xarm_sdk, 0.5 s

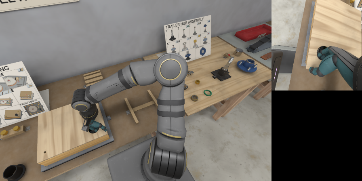R 295 167 890, -39 -50 -77, 47 61 -64, 25, tips 13 21 104, 18 59 105, 3 60 105. Base. Camera 9 127 1484, 57 -26 -78, -41 -91 0
arm.set_servo_cartesian([294.7, 166.8, 889.9, -140.4, -0.4, 142.3])
arm.set_gripper_position(265)
arm.move_thumb(13.2, 21.3, 103.7)
arm.move_index(17.5, 58.6, 104.6)
arm.move_middle(3.2, 59.6, 105.2)
base.move(0.0, 0.0, 0.0)

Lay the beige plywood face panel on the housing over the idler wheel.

arm.set_servo_cartesian([294.9, 168.2, 885.5, -140.4, -0.5, 142.3])
arm.set_gripper_position(361)
arm.move_thumb(13.2, 16.2, 104.5)
arm.move_index(17.6, 62.4, 104.9)
arm.move_middle(4.1, 62.6, 104.8)
